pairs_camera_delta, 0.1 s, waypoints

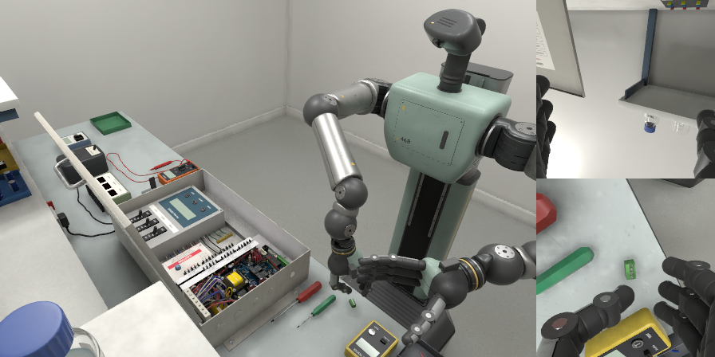R 219 302 984, 20 84 51, 95 -29 10, 21, tips 0 -2 141, 23 40 147, 0 37 147, -23 33 147. L 208 214 637, -96 23 -18, 28 55 -79, 126, tips 0 76 145, 23 -74 147, 0 -74 147, -23 -74 147. Camera 874, -1 -82 -57

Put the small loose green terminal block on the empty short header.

R: position x=+0 y=+10 z=+6 grip=+1 thumb thumb_x=+0 thumb_y=+0 thumb_z=+0 index index_x=+0 index_y=+0 index_z=+0 middle middle_x=+0 middle_y=+0 middle_z=+0 ring ring_x=+0 ring_y=-1 ring_z=+0 | L: rotation rx=-0.2 ry=-0.1 rz=+0.0 thumb thumb_x=+0 thumb_y=-1 thumb_z=+0 index index_x=+0 index_y=+0 index_z=+0 middle middle_x=+0 middle_y=+0 middle_z=+0 ring ring_x=+0 ring_y=+0 ring_z=+0
